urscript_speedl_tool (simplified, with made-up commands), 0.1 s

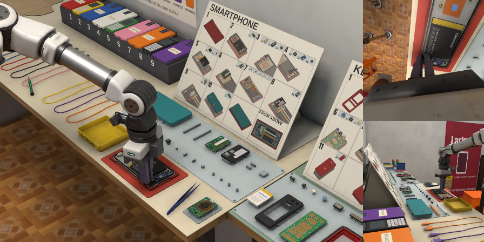R -128 925 1140, 0 100 1, 43 0 90, 7. Camera 949, -3 56 83, 100 5 0

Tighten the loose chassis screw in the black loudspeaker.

speedl(in_tool([0.001, 0.000, 0.000, 0.00, 0.00, 0.00]), a=5)
rq_move(232)
